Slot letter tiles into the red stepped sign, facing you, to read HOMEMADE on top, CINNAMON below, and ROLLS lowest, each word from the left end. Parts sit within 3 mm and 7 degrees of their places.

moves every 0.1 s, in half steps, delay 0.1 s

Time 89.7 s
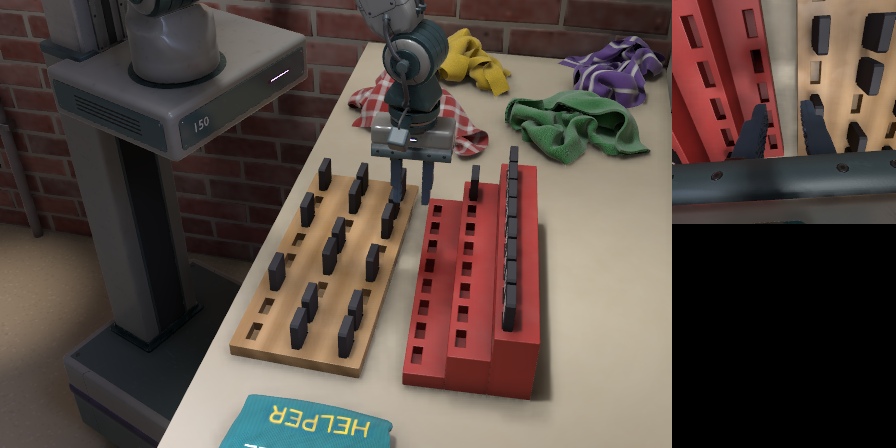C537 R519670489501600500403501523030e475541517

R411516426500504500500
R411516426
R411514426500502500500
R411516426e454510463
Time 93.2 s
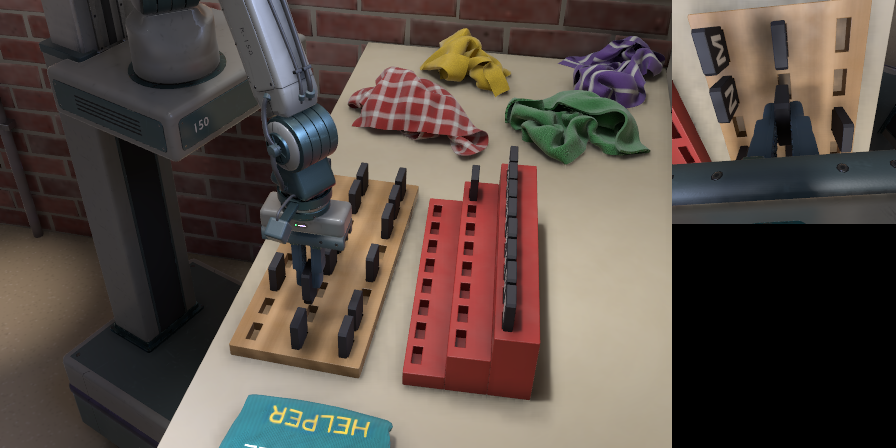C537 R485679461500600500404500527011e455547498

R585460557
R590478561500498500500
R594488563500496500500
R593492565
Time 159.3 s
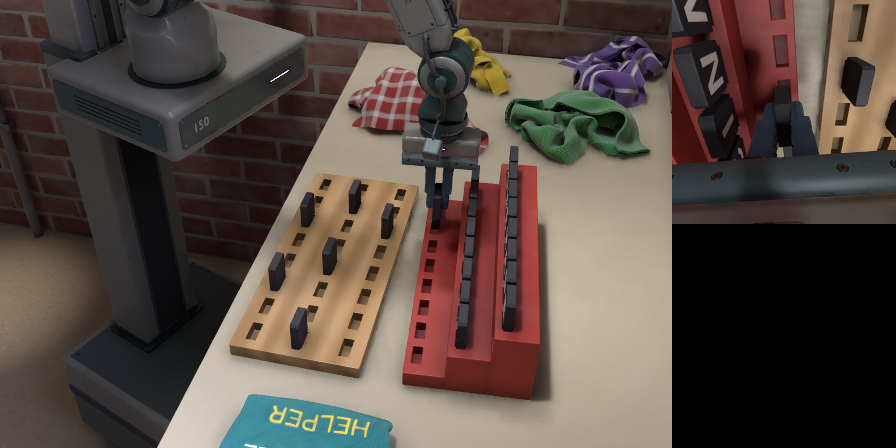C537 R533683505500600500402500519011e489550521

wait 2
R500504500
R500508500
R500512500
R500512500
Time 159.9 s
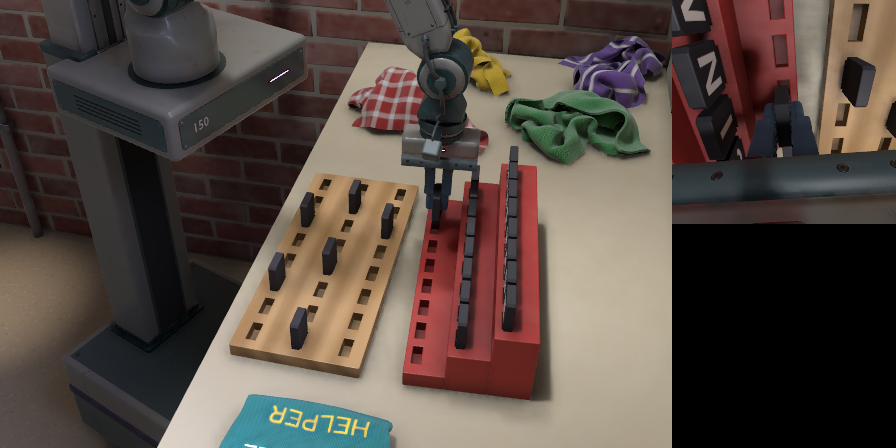C537 R533684505500600500402500519011e489551521

R498510499
R498510499
R500510500
R500512500
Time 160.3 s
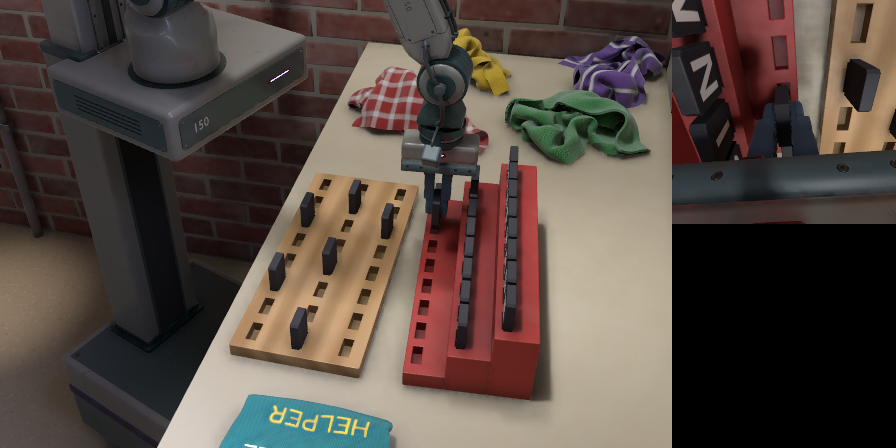C537 R533686505500600500402500519011e490552521

R500512500
R498512499
R500510500
R500510500
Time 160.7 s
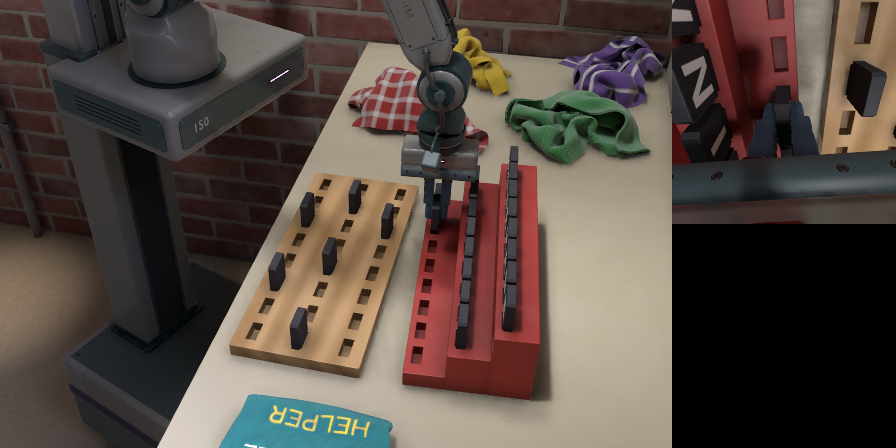C537 R533688505500600500402500519011e492554520

R500512500
R500512500
hold
hold
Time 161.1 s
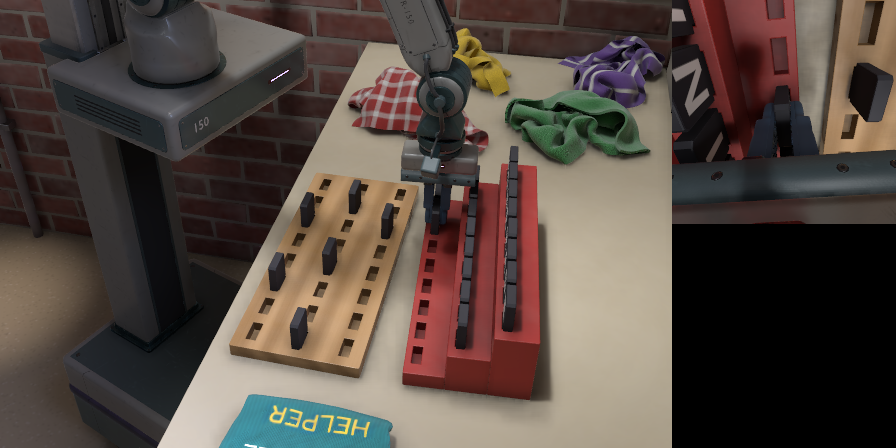C537 R533691505500600500402500519011e493555520

hold
R500500500501500498519
hold
R500500500500500500500
hold
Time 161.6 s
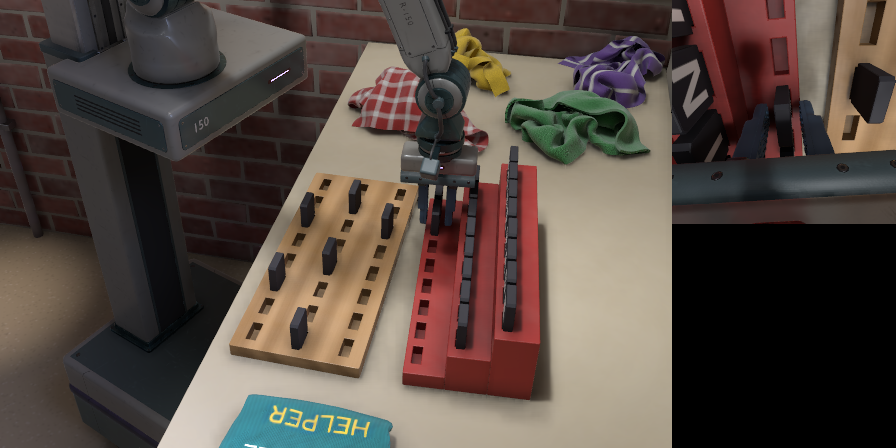C537 R533691505500600500402500519030e492556519

hold
R498500499
hold
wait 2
R500486500500500500503
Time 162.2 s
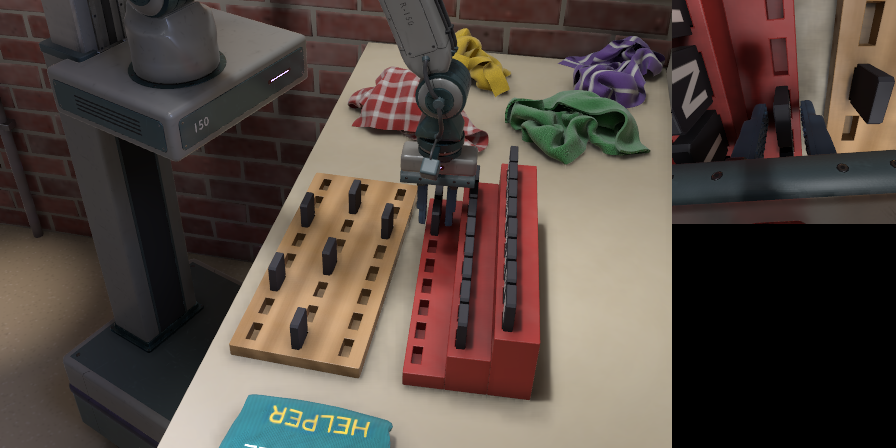C537 R533691505500600500402500519030e493556520

R500470500
R493446502
R480432503500502500500
R451434509502504501500
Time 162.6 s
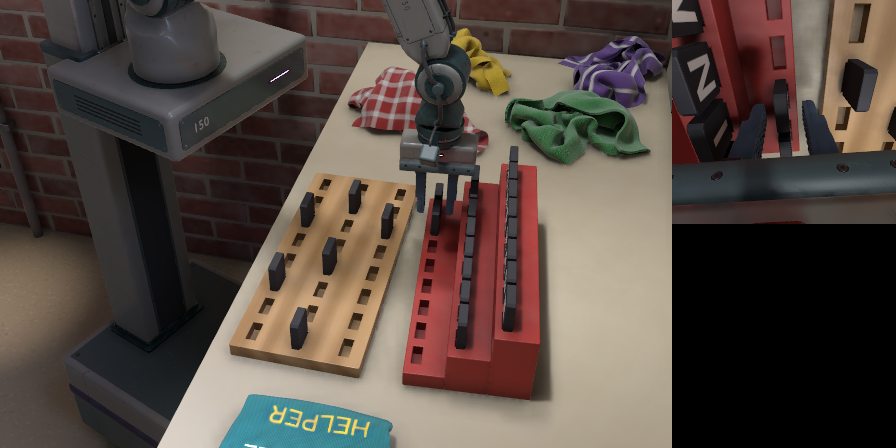C537 R532684505500600499402500519033e490552521

R423450515501504503500
R403472518501504503500
R398486520501504503500
R396492519501504503500
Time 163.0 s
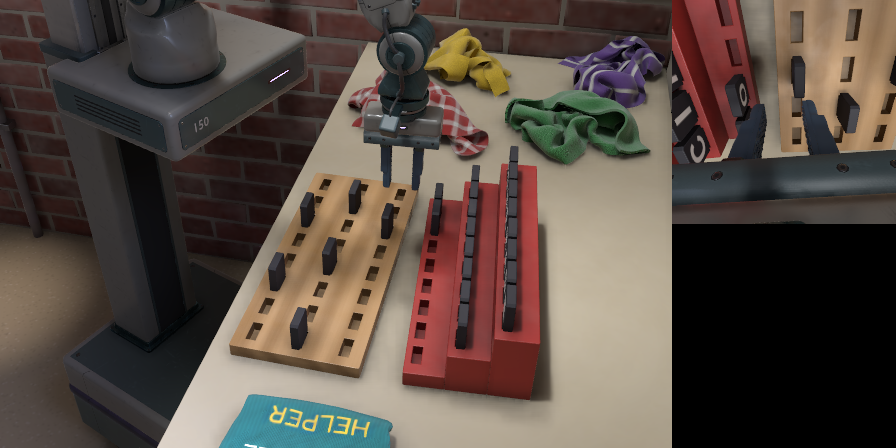C537 R517675508499600500403499522033e479540524

R394494518501504503500
R393496520501504503500
R396502519501504503500
R412518517501504503500
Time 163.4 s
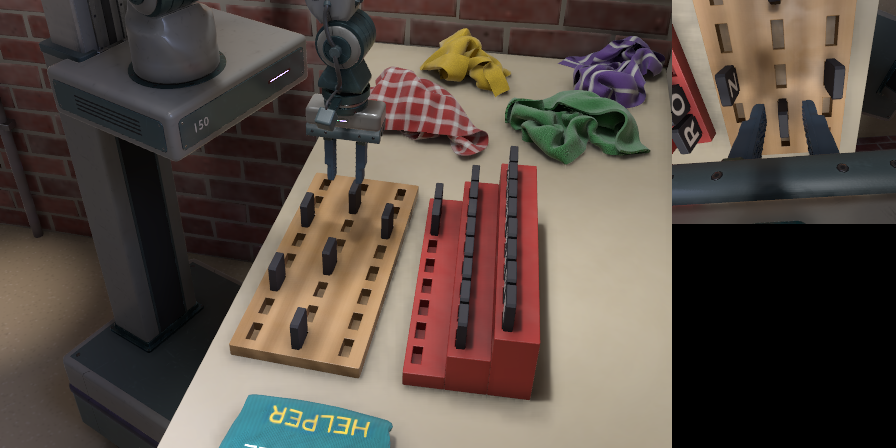C537 R495674512498600501403498525033e470533525

R430534513500504504500
R458540509
R481534503
R496520500500500500500
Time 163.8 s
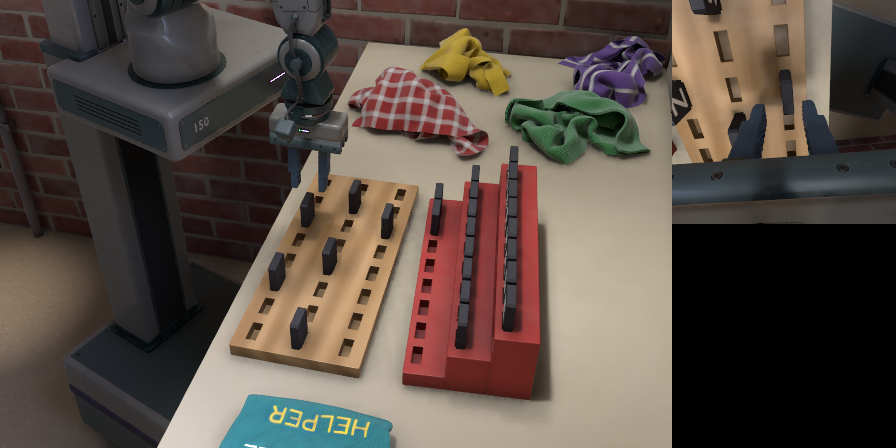C537 R483680515496600501404496527033e470535524

hold
hold
R500500500
hold
R500506500
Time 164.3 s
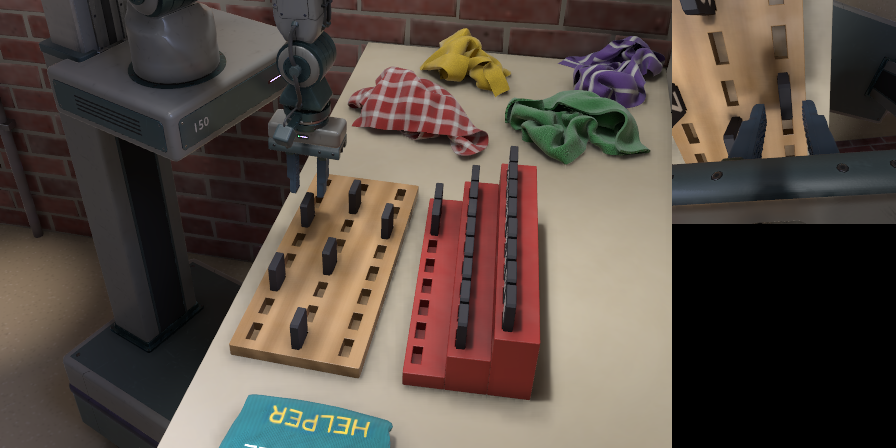C537 R483682515496600501404496527033e473537523

R500516500
R500530500
R498540499
R498542499
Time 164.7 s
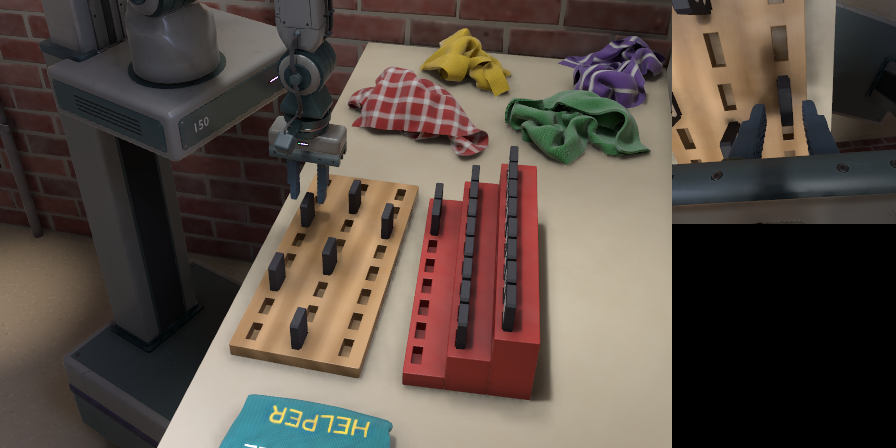C537 R483686515496600501404496527033e476539521

R497536501
R497524501
hold
hold
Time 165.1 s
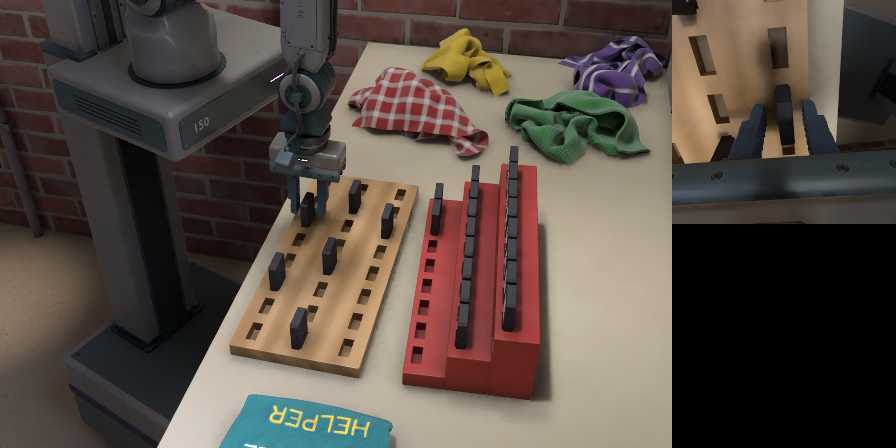C537 R483692515496600501404496527033e482546519

hold
R500500500500500500467
hold
hold
hold
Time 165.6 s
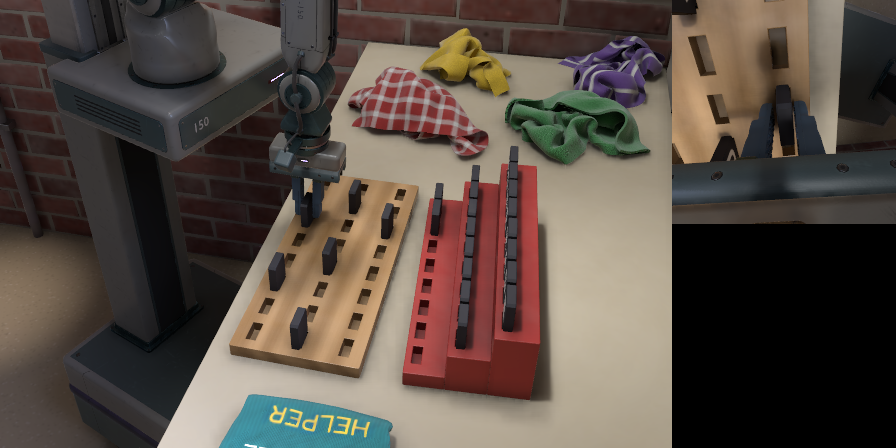C537 R483692515496600501404496527011e483546519

R500492500
R501478498
R503454499
R507430498
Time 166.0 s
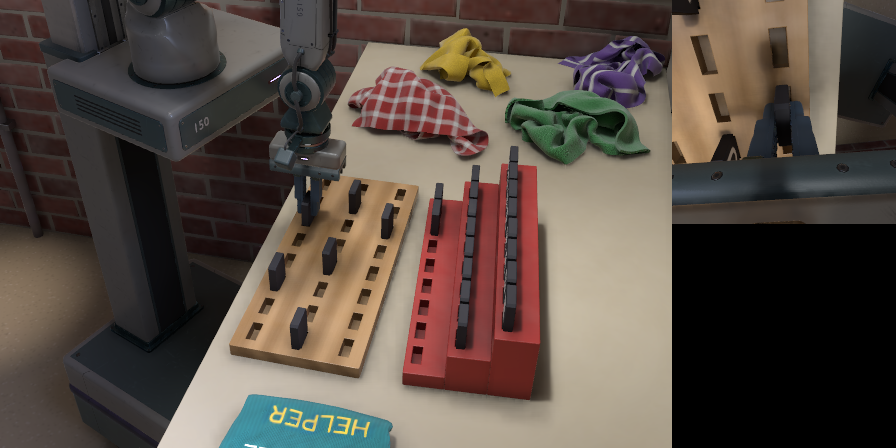C537 R483691515496600501404496527011e481544520

R523416492501498498500e427434532
R547416480501496498500e434446530
R573430468501496498500e458468518
R590450462498496499500e483490504
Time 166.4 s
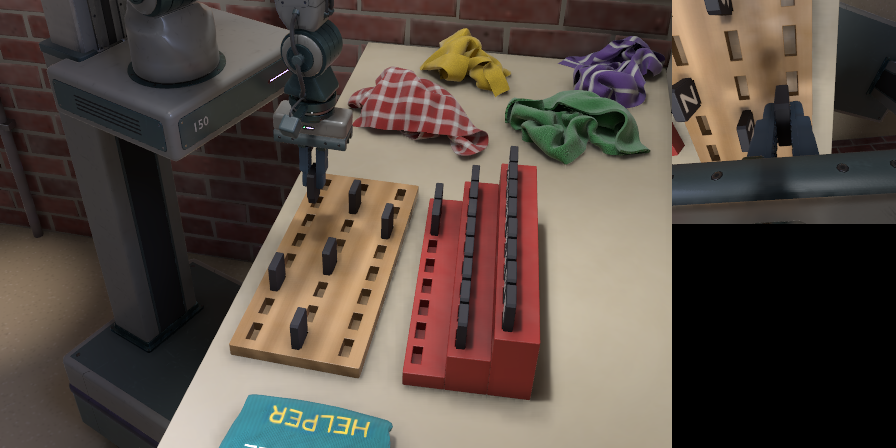C537 R487675513497600501403497526011e468532525

R598466459e507508492
R601474456501498498500e520518487
R603480457501498498500
R603486457499496497500
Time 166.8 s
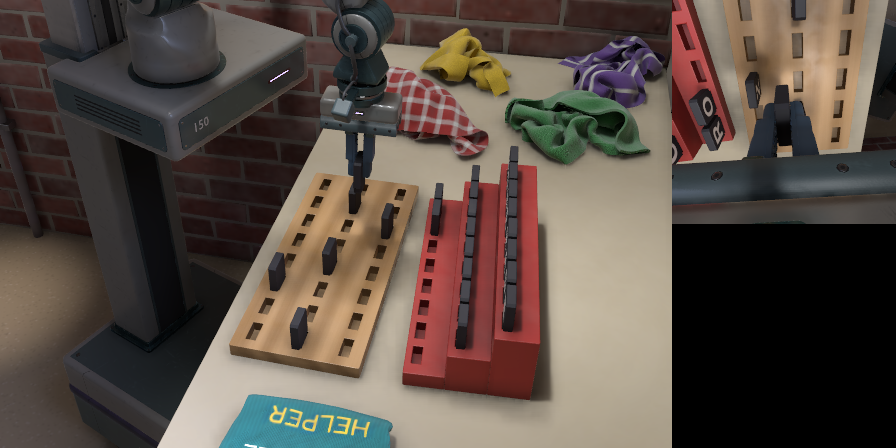C537 R506667505497600500403497524011e468532525

R600502458499496497500
R593524459499496497500
R571552468499496497500
R539576483499496497500
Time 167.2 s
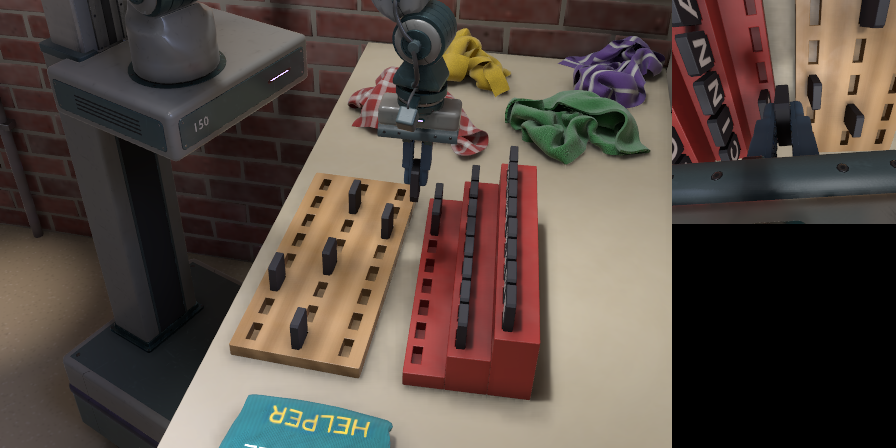C537 R526667496498600500402498521011e477540520

R510578495
R500562500499498497500
R498536499
hold
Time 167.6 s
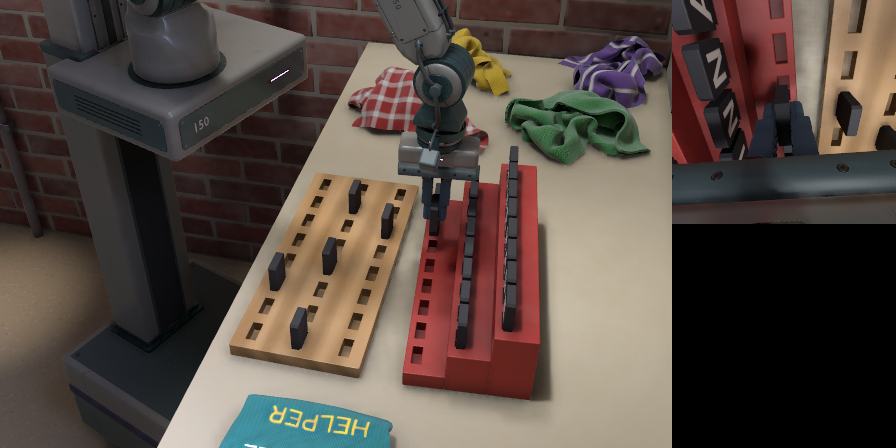C537 R531681494500600500402500519011e485551515

hold
hold
R499500502
hold
hold
